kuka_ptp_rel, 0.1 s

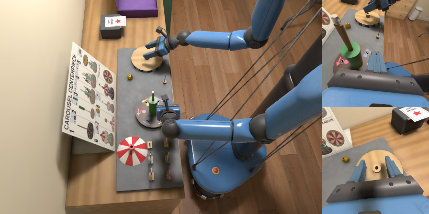R joints 24 -12 86 26 -22 148, 492 -362 82, 80 -18 -58, -22 -98 0, 56. L joints -11 1 79 57 -76 87, 424 -36 116, -1 -83 -56, -100 1 0, 3. Torso joints 831. Base. Camera 515 499 1090, -6 -46 -88, -100 8 3

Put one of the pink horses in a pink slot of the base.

L: PTP_REL {A1 -0.01, A2 0.12, A3 -0.54, A4 0.10, A5 0.24, A6 -0.37}
L: GRIP(0.0)
